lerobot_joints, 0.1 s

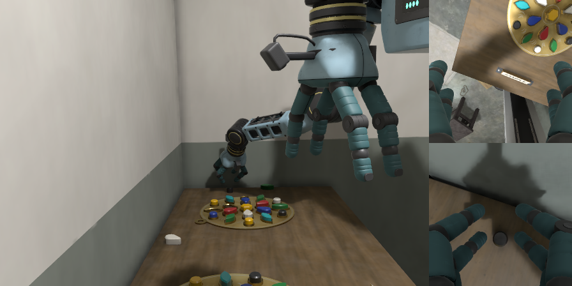R joints 8 7 65 69 -30 -46 133, 239 -701 58, -5 -64 -77, -100 7 0, 32, tips 19 -24 131, 19 24 131, -19 24 131, -19 -25 131. L joints 73 43 -83 110 -103 90 -24, 431 136 289, 0 0 -100, 0 -100 0, 112, tips 19 66 131, 19 -66 131, -19 -66 131, -19 66 131. Torso joints 871. Base. Camera 702 488 374, -33 -93 -15, -94 33 -4
{"right_j1.pos": 7.6, "right_j2.pos": 7.5, "right_j3.pos": 64.6, "right_j4.pos": 68.8, "right_j5.pos": -30.1, "right_j6.pos": -46.1, "right_j7.pos": 133.1, "right_grip.pos": 29, "right_thumb_x.pos": 18.6, "right_thumb_y.pos": -24.4, "right_thumb_z.pos": 131.3, "right_index_x.pos": 18.6, "right_index_y.pos": 24.2, "right_index_z.pos": 131.2, "right_middle_x.pos": -18.6, "right_middle_y.pos": 24.4, "right_middle_z.pos": 130.8, "right_ring_x.pos": -18.6, "right_ring_y.pos": -24.6, "right_ring_z.pos": 131.0, "left_j1.pos": 73.2, "left_j2.pos": 43.4, "left_j3.pos": -83.2, "left_j4.pos": 110.0, "left_j5.pos": -103.0, "left_j6.pos": 89.6, "left_j7.pos": -24.0, "left_grip.pos": 100, "left_thumb_x.pos": 18.6, "left_thumb_y.pos": 66.1, "left_thumb_z.pos": 131.0, "left_index_x.pos": 18.6, "left_index_y.pos": -66.1, "left_index_z.pos": 131.0, "left_middle_x.pos": -18.6, "left_middle_y.pos": -66.1, "left_middle_z.pos": 131.0, "left_ring_x.pos": -18.6, "left_ring_y.pos": 66.1, "left_ring_z.pos": 131.0, "t1.pos": 870.7, "forward.pos": 0.0, "left.pos": 0.0, "turn_left.pos": 0.0}

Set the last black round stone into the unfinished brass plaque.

{"right_j1.pos": 8.7, "right_j2.pos": 8.5, "right_j3.pos": 64.8, "right_j4.pos": 64.5, "right_j5.pos": -32.8, "right_j6.pos": -44.0, "right_j7.pos": 136.3, "right_grip.pos": 29, "right_thumb_x.pos": 18.6, "right_thumb_y.pos": -24.5, "right_thumb_z.pos": 131.3, "right_index_x.pos": 18.6, "right_index_y.pos": 23.5, "right_index_z.pos": 131.1, "right_middle_x.pos": -18.6, "right_middle_y.pos": 24.9, "right_middle_z.pos": 130.8, "right_ring_x.pos": -18.6, "right_ring_y.pos": -24.7, "right_ring_z.pos": 130.9, "left_j1.pos": 73.2, "left_j2.pos": 43.3, "left_j3.pos": -83.2, "left_j4.pos": 110.0, "left_j5.pos": -103.0, "left_j6.pos": 89.6, "left_j7.pos": -24.1, "left_grip.pos": 100, "left_thumb_x.pos": 18.6, "left_thumb_y.pos": 66.1, "left_thumb_z.pos": 131.0, "left_index_x.pos": 18.6, "left_index_y.pos": -66.1, "left_index_z.pos": 131.0, "left_middle_x.pos": -18.6, "left_middle_y.pos": -66.1, "left_middle_z.pos": 131.0, "left_ring_x.pos": -18.6, "left_ring_y.pos": 66.1, "left_ring_z.pos": 131.0, "t1.pos": 870.6, "forward.pos": 0.0, "left.pos": 0.1, "turn_left.pos": 0.0}
